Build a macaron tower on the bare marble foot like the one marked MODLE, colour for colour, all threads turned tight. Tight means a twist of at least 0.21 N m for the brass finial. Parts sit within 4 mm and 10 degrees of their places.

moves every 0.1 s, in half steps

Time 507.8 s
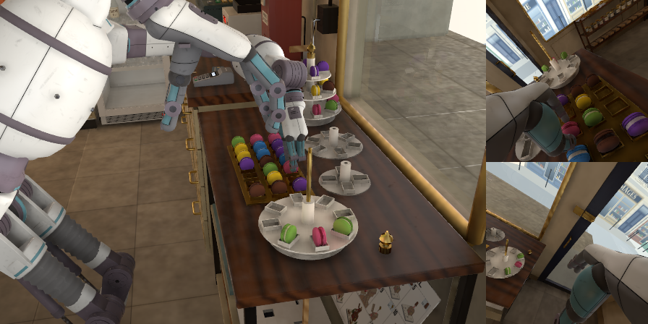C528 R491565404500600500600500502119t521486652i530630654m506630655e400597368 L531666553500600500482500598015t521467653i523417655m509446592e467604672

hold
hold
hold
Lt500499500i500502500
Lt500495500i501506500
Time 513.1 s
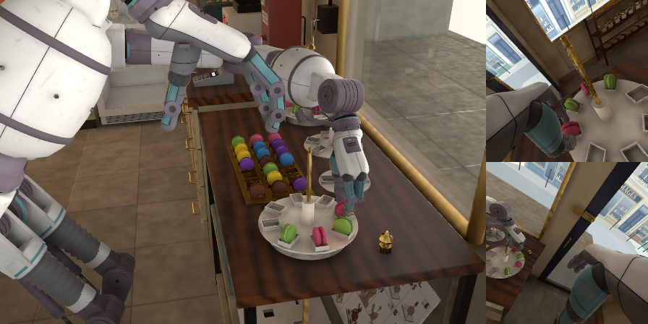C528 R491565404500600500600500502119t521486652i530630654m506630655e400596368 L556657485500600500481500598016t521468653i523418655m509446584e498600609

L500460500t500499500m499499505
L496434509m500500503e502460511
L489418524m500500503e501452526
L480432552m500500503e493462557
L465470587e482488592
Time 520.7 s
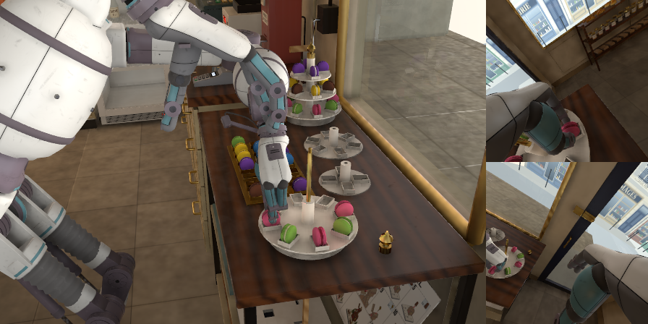C528 R491565403500600500600500502119t521486652i530630654m506630655e400597368 L513656478500600500481500598009t521463653i524424655m509444580e497600616

hold
hold
Lt502493499
hold
Lt501496499i500503499
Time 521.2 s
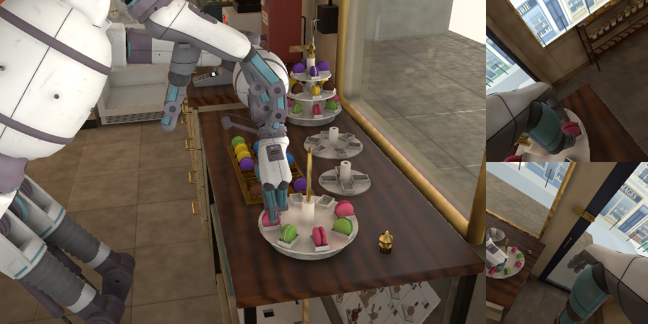C528 R491565403500600500600500502119t521486652i530630654m506630655e400597368 L513657477500600500481500598009t522463654i524424655m509444580e497600616

Lt499500500i500499500
hold
Lt499501500
Lt500501500i500499500
Lt500502500
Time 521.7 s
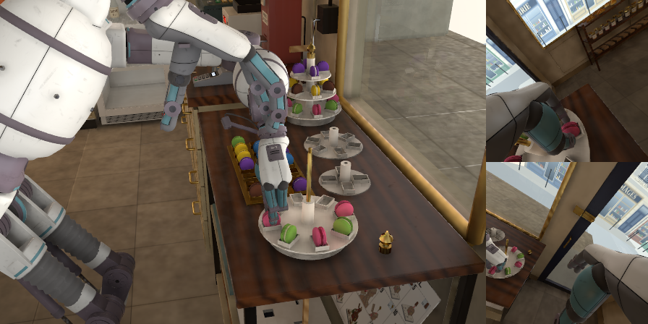C528 R491565403500600500600500502119t521486652i530630654m506630655e400597368 L513657477500600500481500598012t521465654i523421655m509444580e497600616

Lt500504500i499496500
Lm500500501
Lt500501500m500502504
Lt501499500m500501504
Lm500503506
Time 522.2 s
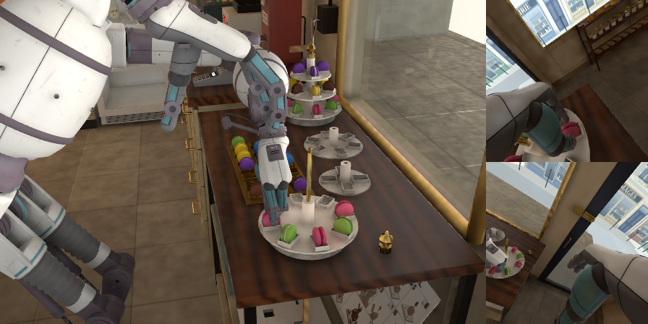C528 R491565404500600500600500502119t521486652i530630654m506630655e400597368 L513657477500600500481500598015t521467654i523417655m509446584e497600616

Lm500500508
L500486500
L500458500m500498505
L500434511
L501428532e497456531
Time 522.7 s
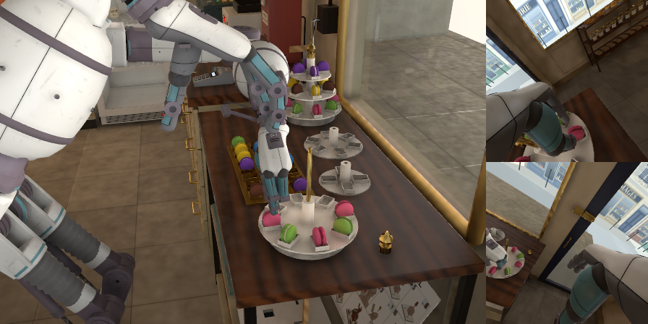C528 R491565403500600500600500502119t521486652i530630654m506630655e400596368 L513648479500600500481500598015t521467654i523417655m509446593e497597617

L503450565e488468560
L507486599e476490591
L507520622e464514612
L509528629500502500500e454520615
L507528627e449516613
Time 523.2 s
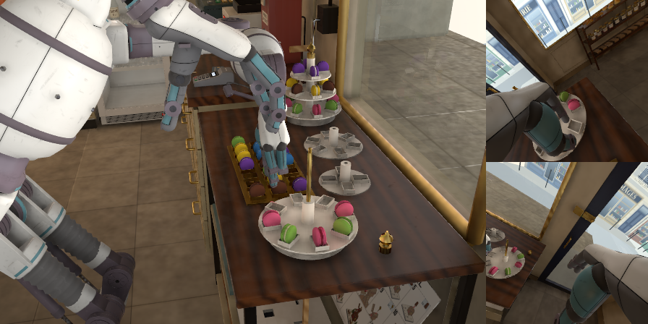C528 R491565404500600500600500502119t521486652i530630654m506630655e400597368 L514646502501600499481501598015t521467654i523417655m509445593e490595640

L507528627e444512609
L507528627e439514605
L509524628501502503500e434510601
L506526624e430510595
L507526618e432508583
